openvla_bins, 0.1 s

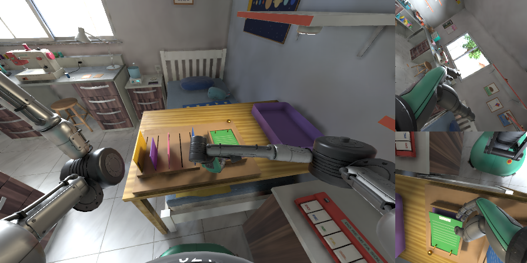R 104 102 565, 44 -26 86, 4 96 28, 19, tips 15 29 124, 24 63 125, 6 63 125, -10 42 58, -22 40 53. L -390 -327 231, 20 -79 59, 98 14 -14, 96, tips 15 12 123, 21 -106 124, 4 -106 125, -13 -107 122, -28 -104 102. Base. Head -2 41. Camera 556, 0 -73 -69

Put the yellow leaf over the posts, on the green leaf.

128 128 128 128 128 128 57 128 128 128 128 128 128 128 128 128 128 128 131 128 127 129 128 128 128 128 128 128 255 128 128 128 128 128 128 128 128 128 128 128 128 128 128 128 128 128 128 128 128
